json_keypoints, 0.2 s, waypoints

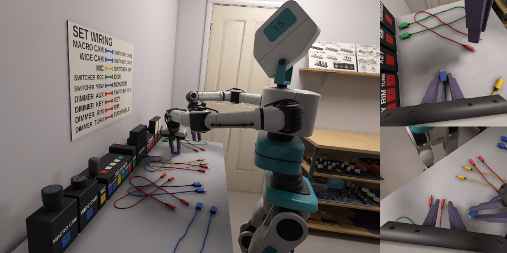R 474 -194 81, -28 20 -94, 57 82 0, 28. L 566 -92 16, 3 -42 -91, -100 -7 0, 28. Base. Camera 146 1069 468, 28 -93 -23, -95 -31 9
{"right": {"points": [507.4, -217.9, 193.6, 460.5, -213.9, 80.6, 487.9, -174.7, 80.8]}, "left": {"points": [562.6, -40.9, 124.6, 542.5, -93.4, 16.0, 590.0, -90.0, 16.0]}, "base": [0.0, 0.0, 0.000]}

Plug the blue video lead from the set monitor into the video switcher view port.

{"right": {"points": [507.8, -218.0, 193.5, 460.8, -214.0, 80.5, 488.2, -174.9, 80.7]}, "left": {"points": [562.7, -41.1, 122.7, 556.0, -92.5, 14.0, 576.4, -91.0, 14.0]}}
